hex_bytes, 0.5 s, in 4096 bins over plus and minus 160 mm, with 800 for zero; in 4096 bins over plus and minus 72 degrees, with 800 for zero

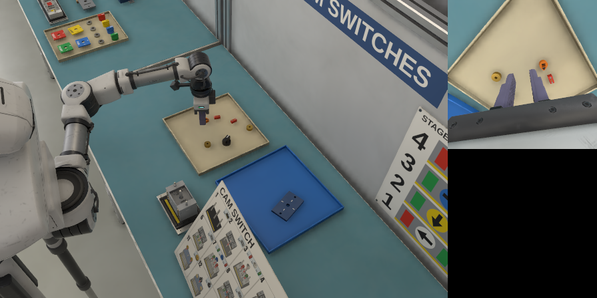R -76 1081 1024, 0 100 0, -3 0 100, 26. Base. Camera 1153, 0 77 63, 100 0 0

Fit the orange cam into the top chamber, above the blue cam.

7C19DF8F680580085AC30800800800
